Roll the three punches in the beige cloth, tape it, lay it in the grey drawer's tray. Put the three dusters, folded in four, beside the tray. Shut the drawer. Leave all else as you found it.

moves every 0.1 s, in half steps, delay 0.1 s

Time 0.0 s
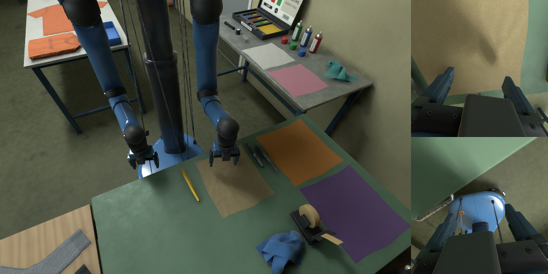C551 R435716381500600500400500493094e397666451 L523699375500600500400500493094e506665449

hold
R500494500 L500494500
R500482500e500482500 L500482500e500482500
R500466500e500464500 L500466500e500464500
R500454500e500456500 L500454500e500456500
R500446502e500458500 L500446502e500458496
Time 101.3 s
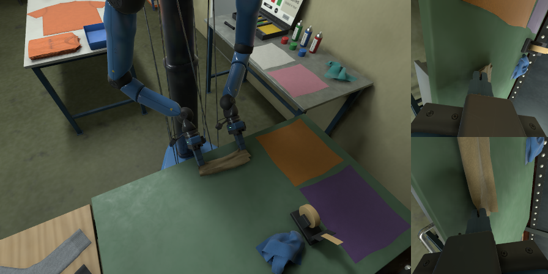C551 R500706377532564430526423442003e412639445 L549706400533563430526422443003e553639511

R495502509497500497500 L498502508
R499500504498500499500
R499500502
hold
hold
hold
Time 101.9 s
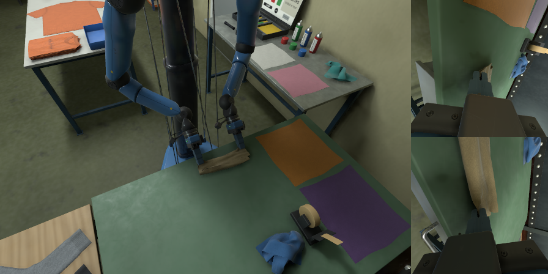C551 R499707379533561428525421444003e410639443 L549707401533561428526421444003e555638511

hold
hold
R499500502
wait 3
R497500501500500500511 L499500502500500500511
hold
R500498500
hold
hold
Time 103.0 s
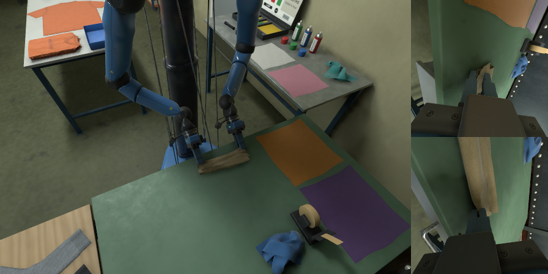C551 R499707379533561428525421444007e410639443 L549707401533562428526421444014e555638511

hold
R500500500
hold
R498496506 L497496503
R494490513 L494488511
R489478520500500500503 L491478520500500500504
R488466523 L488468525
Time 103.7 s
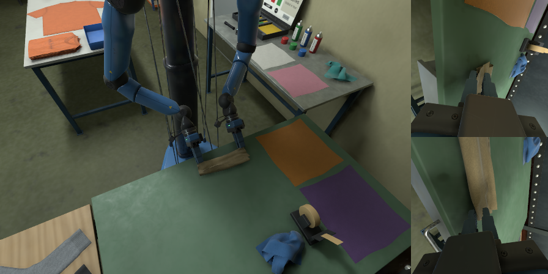C551 R498705381533561428526421444014e408638442 L548705403533562428526421444014e556638512

R491462520502500501506 L491462522502500501507
R494460511506500502500 L496460513504500501500
R497466497513500506508 L506466500511500504500
R501476479520500511500 L517476487522500509500
R504482470525500512500 L521482480527498513503
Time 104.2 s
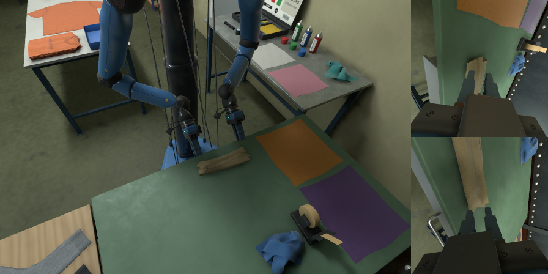C551 R496696384531567433528426439022e403636442 L547696406531567433528426439021e560635516

R502484467529500514500 L522484478529500514500
R504484468529500514503 L524484478529500514500
R506484468529500514500 L524484478527500513500
R506486470529500514500 L521486480529502514503
R504484470529500514500 L521484480529502514500
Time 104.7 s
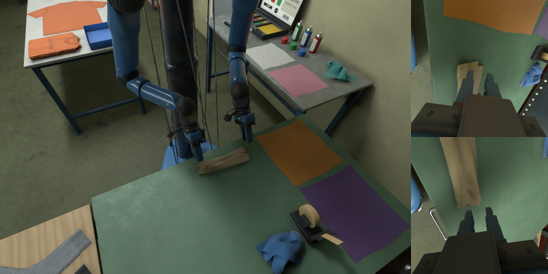C551 R497691375521586454535449421025e419641450 L553691400522586454536449422027e544640509

R502482469529500516503 L521482480530500512500
R503482472529498516500 L521482482530500512500
R503482472527500513500 L523484482529500514500
R501482471527500513500 L523482482529498514500
R502484473525500512500 L520484483526500511503
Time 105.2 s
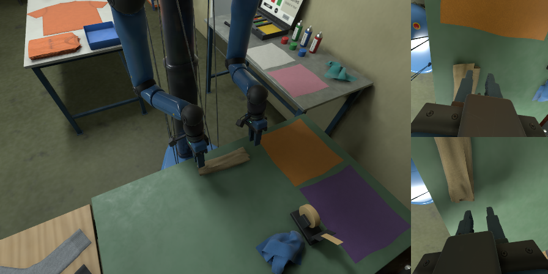C551 R498687367510597479541477412028e438645439 L559687395509597479541477412027e540645487

R502486480520500511500 L514486488520500509500
R502490488513500506503 L509490492513500506500
L503494499506500502500
R497498501
hold
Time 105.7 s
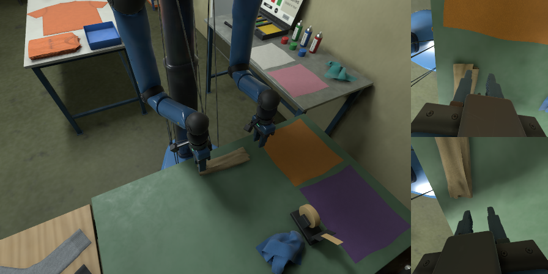C551 R498684363504600492542491410031e447646428 L562684392504600492541492409030e543646472

L500500500
hold
hold
hold
hold
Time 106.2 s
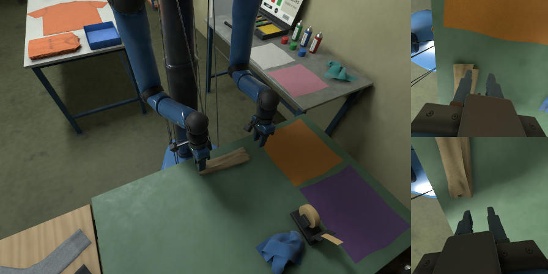C551 R498684363504600492542491410031e447646428 L562684392504600492541491409030e543646473

hold
hold
hold
B503500500
B508500500
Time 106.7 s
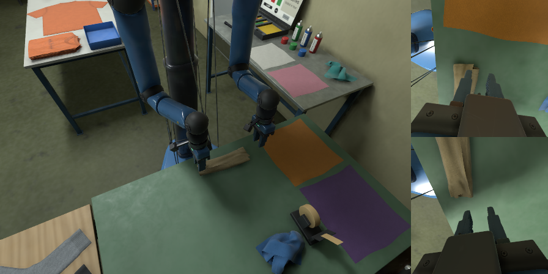C551 R498684363504600492542491410031e447646428 L562684392504600492541491409030e543646473

B515500500
B521500500
B526500500
B529500501
B533500501
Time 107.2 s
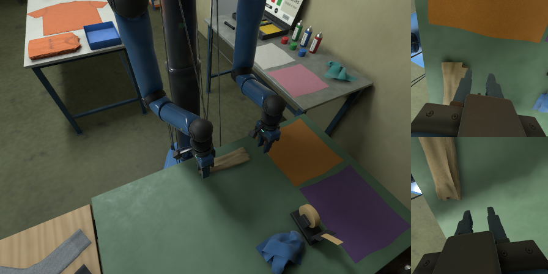C551 R502684354504600492542491410031e451646420 L566684383504600492541491409030e546646465

B535500500
B537500500
B537501501
B537501501
B535500500
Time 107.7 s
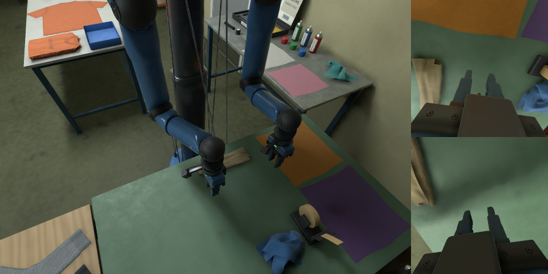C551 R511684335504600492542491410031e459646402 L575684365504600492542491410030e555646447

B533500500
B529500500
B525500500
B520500500
B516500500
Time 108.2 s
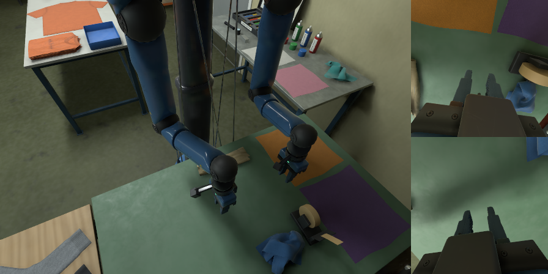C551 R518684320504600492542491410031e466646387 L582684350504600492542491410030e562646431

B510500500
hold
hold
hold
hold
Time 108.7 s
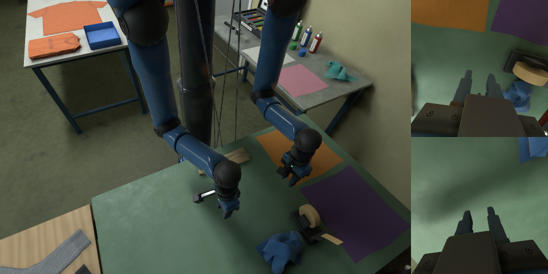C551 R519684317504600492542491410031e468646382 L583684347504600492542491410030e564646427

hold
hold
L507494485502500501503
L513486473504500501505
L521478456504500501500
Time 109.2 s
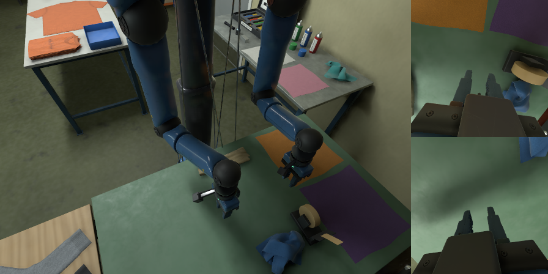C551 R519684317504600492542491410031e468646382 L584683345504600493542492409030e564646426

L524474445505500504504
L526470439507500504500
L528470440508500503503
L528472440506500502500
L528474440505500504500
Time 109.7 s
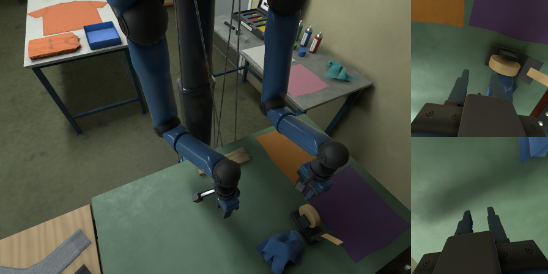C551 R519684317504600492542491410031e468646382 L591676330501600499542499409040e570642406

L529484438505500504500
L530496436504500501500
L530504434504500501500
L530504434506500502500
L530502434506500502500
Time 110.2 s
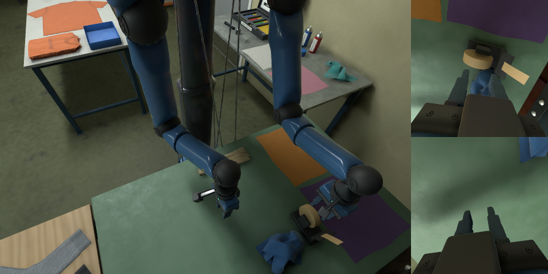C551 R519684317504600492542491410031e468646382 L599674312498600504542505409040e576633387

L530502434503500503500
L530504434503500503500
L530504436504500501500
L525502449504500501500
L518500464
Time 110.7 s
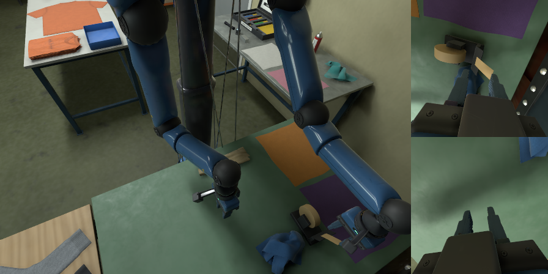C551 R519684317504600492542491410031e468646382 L607675294496599509542510410040e584615367

L508500482
hold
hold
hold
hold
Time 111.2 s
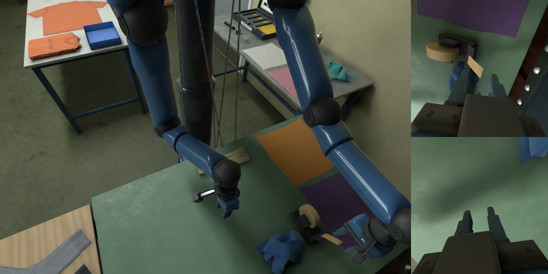C551 R519684317504600492542491410031e468646382 L609675291496599510542511410040e586606360

hold
L499510502500502500500
L499518504500506500497
L499520504500506500500
L497520503499506502500
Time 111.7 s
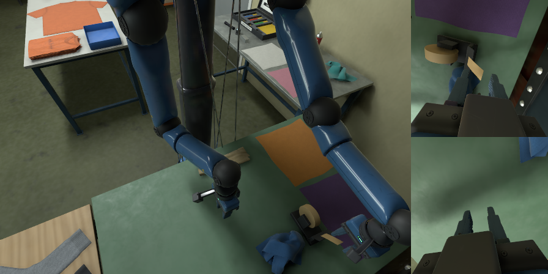C551 R519684317504600492542491410031e468646382 L609678291496599510539511409040e586607361

L497520503499506502496
L499520504500506500493
L499516504
L499512504
hold
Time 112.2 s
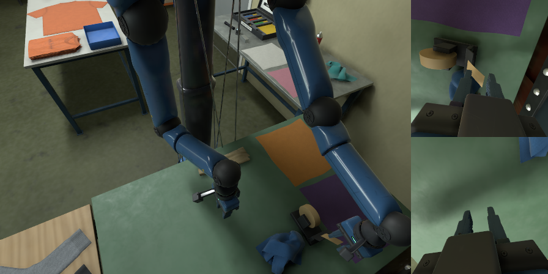C551 R519684317504600492542491410031e468646382 L608683292496599510535511407030e586606360

hold
L499498502500500500492
hold
L500500500
hold
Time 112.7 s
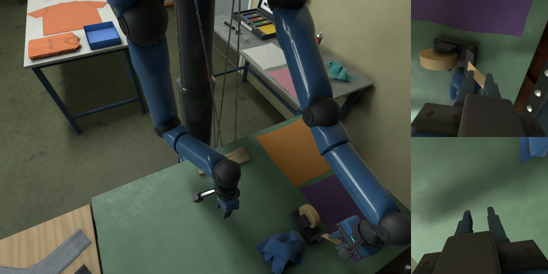C551 R519684317504600492542491410031e468646382 L608684293496599510535511407022e586607361

L500500500500500500492
hold
hold
hold
L500498500500500500486
hold
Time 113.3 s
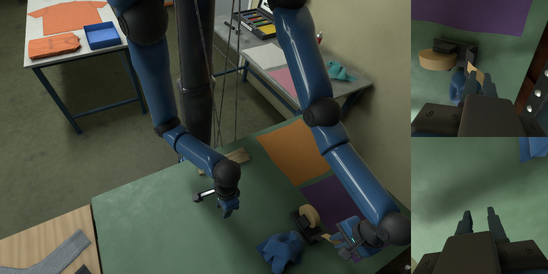C551 R519684317504600492542491410031e468646382 L608684293496599510535511407008e586606360

hold
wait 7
L499500502
hold
L499498502
hold
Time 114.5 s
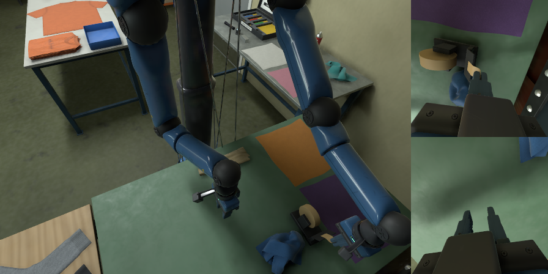C551 R519684317504600492542491410031e468646382 L608684293496599510535511407002e586607361

hold
L497500503498500499500
L495498509496500499500
L493496515496500499500
L492494516496500499500
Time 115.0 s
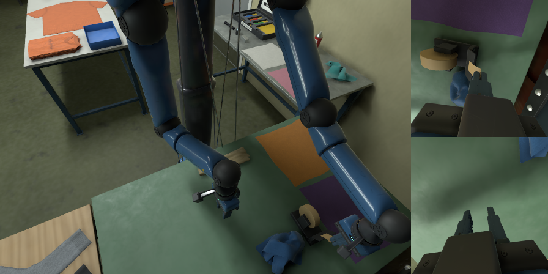C551 R519684317504600492542491410031e468646382 L607684294496600509535510407002e585611363

L492494518496500499500
L491494520496500499500
L492492518495500496500
L492492518495498496500
L492492518496496499500
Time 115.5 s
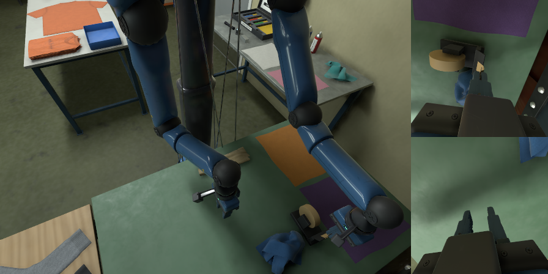C551 R519684317504600492542491410031e468646382 L606682298498600504535505407002e582621372

L492492518496496499500
L493488515496498499500
L494486513496498499500
L495482509
L497480508
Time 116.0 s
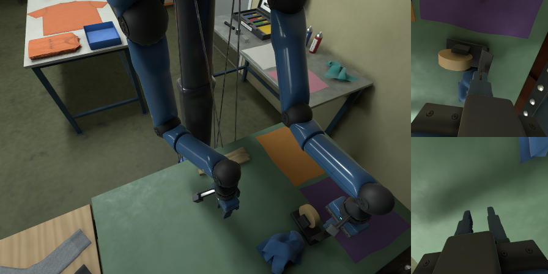C551 R519684317504600492542491410031e468646382 L604679303500600500538500408002e580627378

L499476504
L499478504
L499478504
L499478502
L499478502
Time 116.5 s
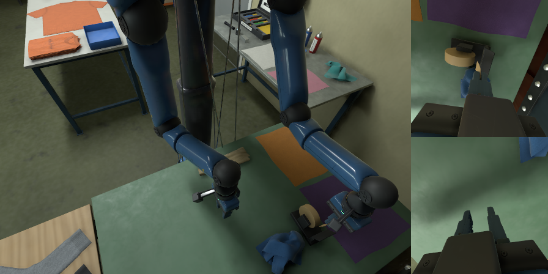C551 R519684317504600492542491410031e468646382 L603673304500600500538500408002e579627379

L499478502
L499476502
L497478501
L497482501
L500488500
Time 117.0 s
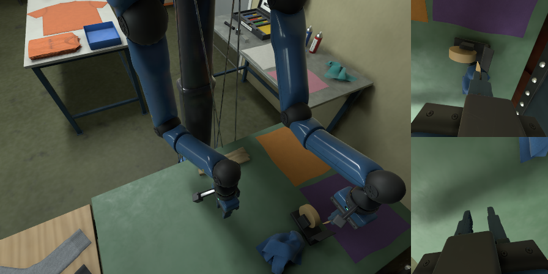C551 R519684317504600492542491410031e468646382 L603667305500600500538500408002e580627379

L500494500
hold
hold
B499500500
B493499500
L499498502 B482497500
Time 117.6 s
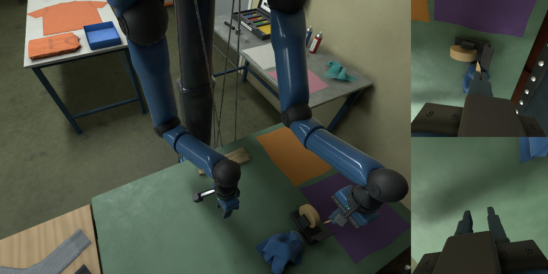C551 R519684318504600492542491410031e468646383 L603666305500600500538500408002e580627378

B470495500
L495492509 B458493501
B449491501
B442490500
L496496505 B439489500
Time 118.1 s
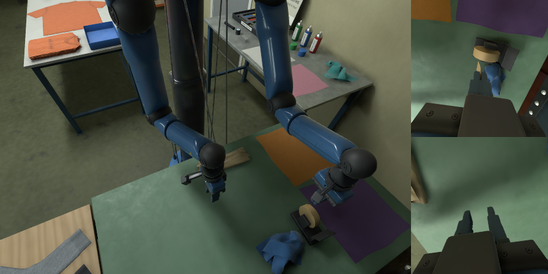C551 R508684335504600492542491410031e458646397 L591666322500600500539500408002e570626393

B438489501
B440489501
B444490500
B450491500
B458493501
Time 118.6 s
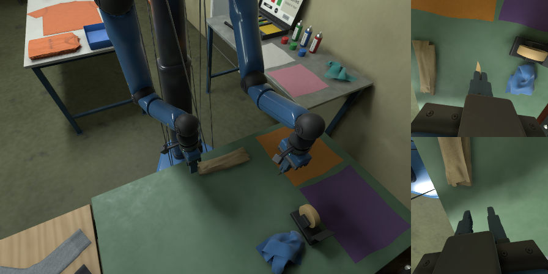C551 R488684363504600492542491410031e439646425 L572665350500600500539500408002e550627421

B468495501
B480497500
hold
hold
hold
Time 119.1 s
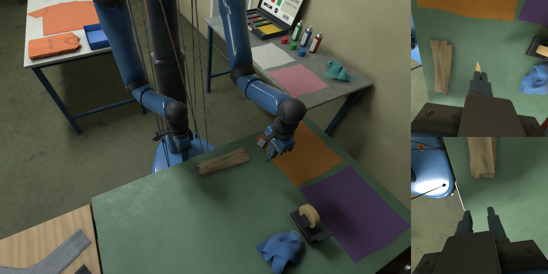C551 R481684374504600491542490410031e430646438 L565665361500600500539500408002e542627434

hold
hold
hold
hold
hold
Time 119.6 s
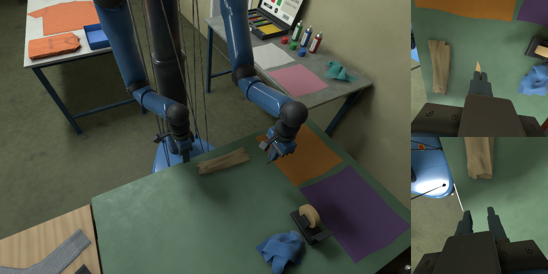C551 R482684373504600492543491410031e431646437 L566665360500600500539500408002e542627434

hold
hold
hold
hold
hold
